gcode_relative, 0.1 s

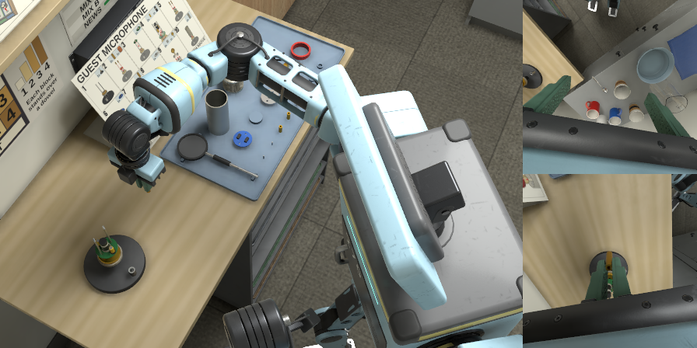R 472 -353 237, -1 -1 -100, -72 69 0, 9. L 337 144 454, 0 0 -100, 0 100 0, 110. Base. Camera 388 359 1464, -12 -48 -87, -97 24 1

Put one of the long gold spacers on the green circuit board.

T1 G91 G1 X22.4 Y15.0 Z4.4 A0.0 B0.0 C0.0 S0.5
